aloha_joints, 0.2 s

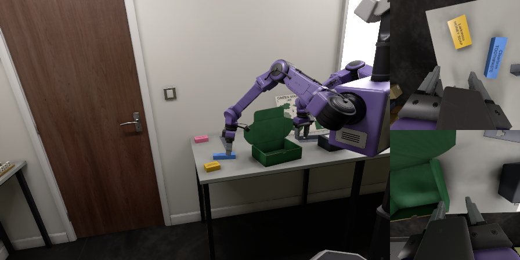R joints 105 32 59 111 -65 -76 111, 433 -93 119, 1 0 -100, -26 -97 0, 50. L joints 121 -9 -20 83 33 -46 41, 572 342 119, 3 15 -99, 73 -67 -7, 70. Torso joints 822. Base. Camera -370 1048 695, 83 -44 -35, -50 -86 -10
[2.120, -0.152, -0.345, 1.449, 0.568, -0.810, 0.710, 0.75, 1.838, 0.553, 1.029, 1.942, -1.126, -1.321, 1.942, 0.53, 0.822, 0.000, 0.000, 0.000]

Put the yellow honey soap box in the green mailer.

[1.950, -0.121, -0.469, 1.190, 0.643, -0.908, 1.065, 0.75, 1.837, 0.552, 1.029, 1.940, -1.125, -1.322, 1.941, 0.53, 0.822, 0.000, 0.000, 0.000]
